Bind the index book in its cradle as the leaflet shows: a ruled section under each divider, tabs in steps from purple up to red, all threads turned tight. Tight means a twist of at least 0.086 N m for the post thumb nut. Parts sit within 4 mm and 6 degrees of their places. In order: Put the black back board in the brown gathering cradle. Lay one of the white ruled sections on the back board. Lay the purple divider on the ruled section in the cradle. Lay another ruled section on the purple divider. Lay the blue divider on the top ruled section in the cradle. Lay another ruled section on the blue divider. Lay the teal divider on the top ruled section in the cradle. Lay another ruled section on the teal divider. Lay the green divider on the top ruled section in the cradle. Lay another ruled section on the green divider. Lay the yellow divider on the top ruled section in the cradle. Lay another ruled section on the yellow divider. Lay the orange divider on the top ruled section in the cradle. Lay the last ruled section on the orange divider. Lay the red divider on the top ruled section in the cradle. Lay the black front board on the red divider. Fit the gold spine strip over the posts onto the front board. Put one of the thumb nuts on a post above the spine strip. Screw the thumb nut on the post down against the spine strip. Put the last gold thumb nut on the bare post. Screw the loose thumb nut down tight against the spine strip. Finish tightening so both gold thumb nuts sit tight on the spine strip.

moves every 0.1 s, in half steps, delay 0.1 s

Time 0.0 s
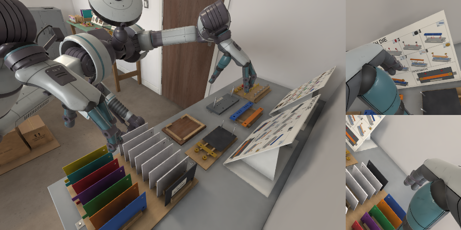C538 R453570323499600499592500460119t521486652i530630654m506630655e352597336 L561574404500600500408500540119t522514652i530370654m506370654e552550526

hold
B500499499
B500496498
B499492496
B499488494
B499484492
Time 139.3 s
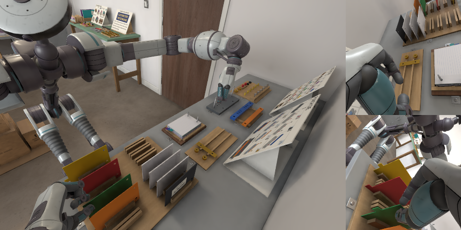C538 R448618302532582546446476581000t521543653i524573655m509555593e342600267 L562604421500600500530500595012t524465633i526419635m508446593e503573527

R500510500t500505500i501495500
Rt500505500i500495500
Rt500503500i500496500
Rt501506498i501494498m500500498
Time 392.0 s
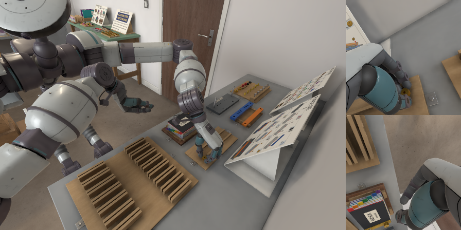C538 R478608404593532520462583541004t521541653i524576654m509554593e399592286 L541640363500600500419499558010t521459653i533428655m509430654e517571494

hold
Lt501488497i499506498m500505498
hold
hold
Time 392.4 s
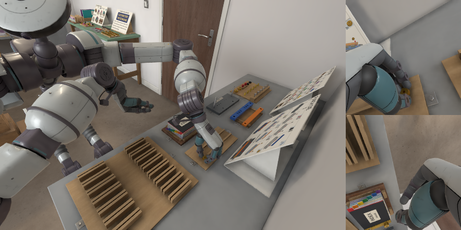C538 R478607404593532520462583541004t521541653i524576654m509554593e399592286 L541640363500600500419500558008t521458653i534428654m509430654e517572494

L501496502
L500484503
L500464507499498498500e497480510
L499448516
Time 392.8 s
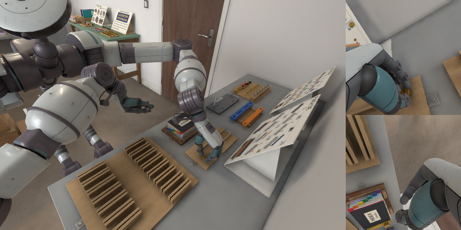C538 R478608404593532520462583541004t521541653i524576654m509554593e399592286 L541636364500600500418500558008t521458653i534428654m509430654e516570495

L499442533500498500500
L499448550501496502500
L497452566501494502500
L497456576500494500500
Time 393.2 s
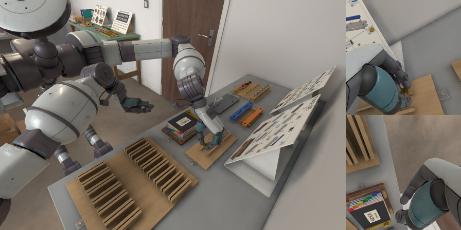C538 R478608404593532520462583541004t521541653i524576654m509554593e399592286 L541626372500600500417500556008t521458653i534428654m509430654e514567501

L496462581500494500500e470490572
L496470584501494502500
L496482584501494502500
L498498587501494502500
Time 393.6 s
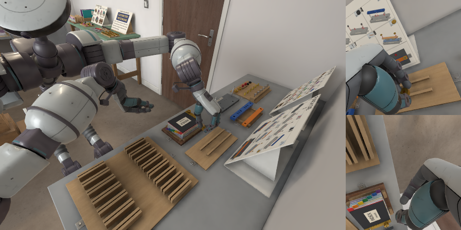C538 R478608404593532520462583541004t521541653i524576654m509554593e399592286 L540618392500600500414500551008t521458653i534428654m509430654e506566522

L499504589501494502500
L496506588503494500500
L495508577502494499500
L498510563500496500500
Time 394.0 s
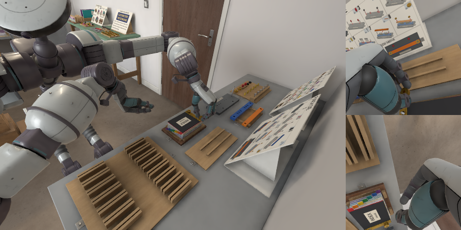C538 R478608404593532520462583541004t521541653i524576654m509554593e399592286 L539619411501600500412501547008t521458653i534428654m509430654e496570538

L499510540501498502500
L501506522501498502500
L500504507
hold
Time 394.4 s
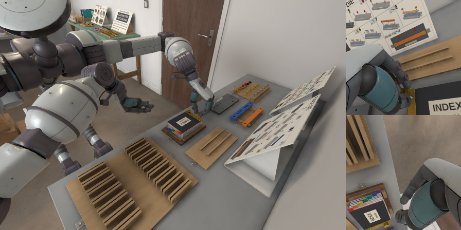C538 R478608404593532520462583541004t521541653i524576654m509554593e399592286 L539621417500600500411500546008t521458653i534428654m509430654e492572543

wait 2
L500502500
L497506500
L497510500
L497510500500502500500
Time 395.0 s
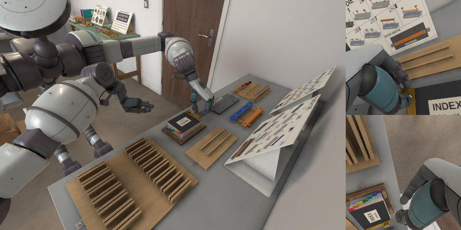C538 R478608404593532520462583541004t521541653i524576654m509554593e399592286 L539622417500600500411500546008t521458653i534428654m509430654e492572543

L498508501
L500506500
L500504500500504500500
L500504500500508500500
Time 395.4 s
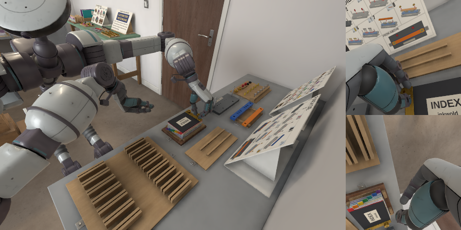C538 R478608404593532520462583541004t521541653i524576654m509554593e399592286 L539623416500600500412500547008t521458653i534428654m509430654e492572543

L500504500500510500500
L500504500500512500500
L500504500500516500500
L500504500500518500500
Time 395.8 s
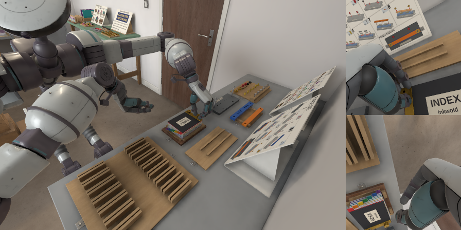C538 R478608404593532520462583541004t521541653i524576654m509554593e399592286 L539624416500600500415500553008t521458653i534428654m509430654e491572544

L501504502498518501500
L500504500498518501500
L500504500500516500500
L500504500500514500500
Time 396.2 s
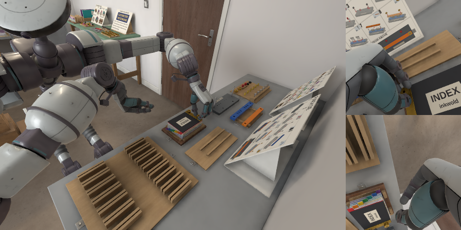C538 R478608404593532520462583541004t521541653i524576654m509554593e399592286 L539625417500600500425500566008t521458653i534428654m509430654e489573546

hold
hold
hold
L499502498500532500500
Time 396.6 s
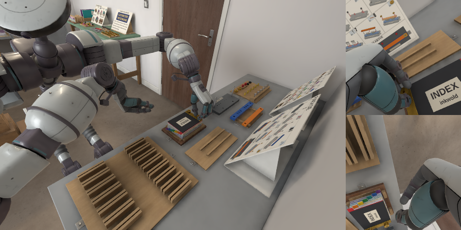C538 R478608404593532520462583541004t521541653i524576654m509554593e399592286 L539625417500600500428500569008t521458653i534428654m509430654e489573546

L499502498500562500500
L499502498498572501500
L499502498498570501500
L499502498500570500500
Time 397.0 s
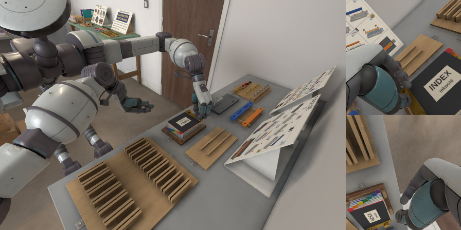C538 R478608404593532520462583541004t521541653i524576654m509554593e399592286 L539625417500600500463500593008t521458653i534428654m509430654e489573547

Re502500499 L500502497501572502500e525492470
L500502497501576502500
L500500497501580502500
L499502498501586502500
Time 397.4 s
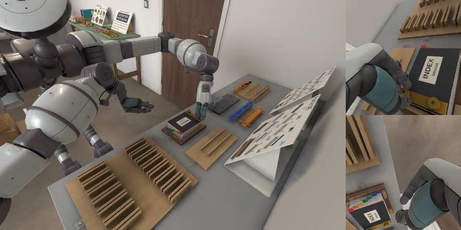C538 R478608404593532520462583541004t521541653i524576654m509554593e399592286 L539625416501600499518500598008t521458653i534429654m509430654e495572539

L499502498501594502500e553488423
L499502498504598502500
L499500498504598502500
L499502498503598500500e551494403
